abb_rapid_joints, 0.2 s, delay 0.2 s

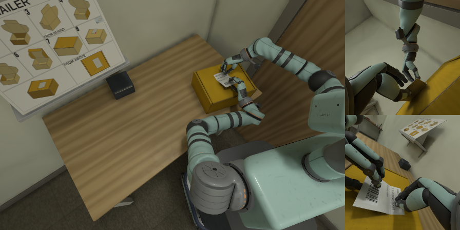R joints 61 43 -50 73 121 -69 -19, 560 -106 140, -11 19 -97, 39 91 13, 0, tips 12 35 104, 18 42 105, 3 42 105. L joints 56 -1 -80 81 -3 -125 136, 482 -105 156, 84 12 -53, -52 -6 -85, 16, tips 13 -25 104, 18 -53 106, 3 -53 105. Torso joints 268. Base. Camera 66 353 897, 40 -14 -91, -28 -96 3
T_ROB_R: MoveAbsJ [61.2,42.9,-49.8,73.3,120.8,-69.0,-18.9], vmax, fine, tool0;
T_ROB_R: g_MoveTo 0.0;
T_ROB_R: Set_thumb [12.2,34.6,104.0];
T_ROB_R: Set_index [18.1,42.2,105.4];
T_ROB_R: Set_middle [3.4,42.2,104.7];
T_ROB_L: MoveAbsJ [56.0,-1.1,-80.5,80.9,-3.3,-124.9,136.3], vmax, fine, tool0;
T_ROB_L: g_MoveTo 15.7;
T_ROB_L: Set_thumb [12.8,-25.1,104.2];
T_ROB_L: Set_index [17.7,-53.4,105.6];
T_ROB_L: Set_middle [3.5,-53.4,105.1];
Set_torso [267.6];
Set_base [0.0,0.0,0.0];

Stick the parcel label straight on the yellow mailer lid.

T_ROB_R: MoveAbsJ [60.9,42.7,-49.7,73.0,120.6,-68.8,-19.3], vmax, fine, tool0;
T_ROB_R: Set_thumb [12.7,38.0,102.9];
T_ROB_R: Set_index [18.0,39.9,104.4];
T_ROB_R: Set_middle [3.7,41.7,104.2];
T_ROB_L: MoveAbsJ [56.0,-1.0,-80.5,81.0,-3.3,-124.9,136.2], vmax, fine, tool0;
T_ROB_L: g_MoveTo 16.3;
T_ROB_L: Set_thumb [11.8,-24.1,104.2];
T_ROB_L: Set_index [17.8,-53.5,105.6];
T_ROB_L: Set_middle [3.2,-52.9,105.2];
Set_base [0.1,0.0,0.0];
